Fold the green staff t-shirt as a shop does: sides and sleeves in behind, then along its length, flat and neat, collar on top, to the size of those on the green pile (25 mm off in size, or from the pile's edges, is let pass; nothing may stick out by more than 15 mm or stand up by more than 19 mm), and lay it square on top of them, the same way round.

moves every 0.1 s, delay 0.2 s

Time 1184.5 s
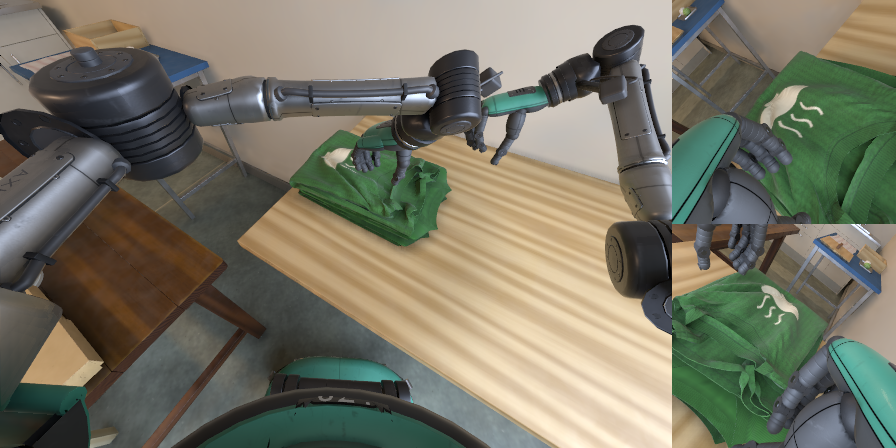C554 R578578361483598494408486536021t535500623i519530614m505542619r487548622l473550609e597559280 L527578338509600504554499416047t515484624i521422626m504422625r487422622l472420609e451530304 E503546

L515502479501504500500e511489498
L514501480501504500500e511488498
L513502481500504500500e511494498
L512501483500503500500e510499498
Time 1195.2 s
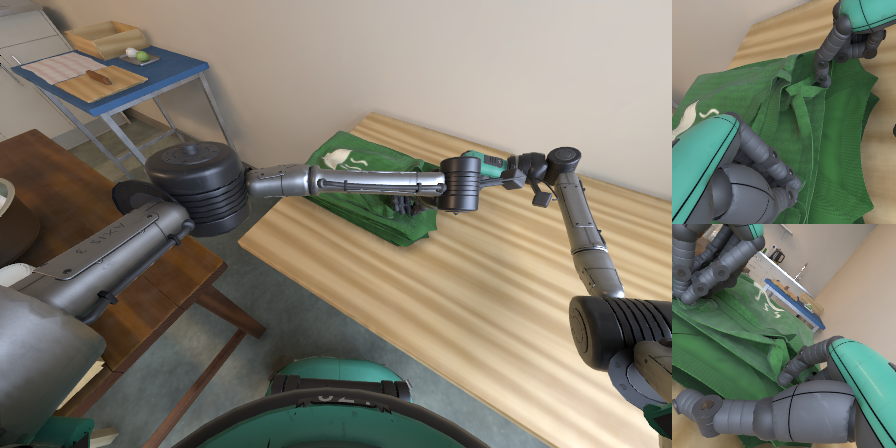C554 R571607360454586521421450536034t588511600i521581625m505541564r490538558l479537555e594581265 L546602334507600504511503401000t513458624i520451625m504451625r487453622l473451609e459550301 E503546

Rt500503500
Rt501498499
Rt500497500
Rt499501500
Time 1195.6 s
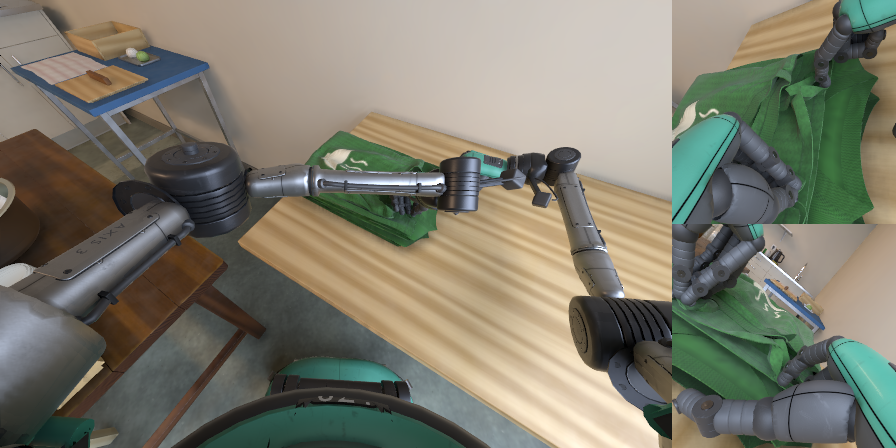C554 R571607360454586521421450536034t589511600i521580625m505541564r490538558l479537555e594581265 L546602334507600504511503401000t513458624i520452625m504451625r487453622l473451609e459550301 E503546

Rt499502500
Rt501498500
Rt501498500
Rt500501500
R499501501t499502500
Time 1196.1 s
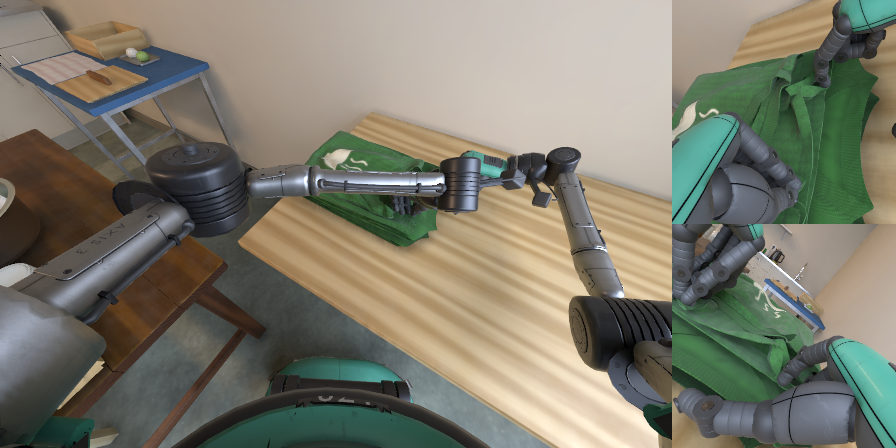C554 R571607360454586521421450536037t589509600i521580625m505541564r490538558l479537555e594581265 L546602334507600504511503401000t513458624i520452625m504451625r487453622l473451609e459550301 E503546

R500502501t500498500
R500502501t500498500
R500502502t500502500
R500501503t499503500
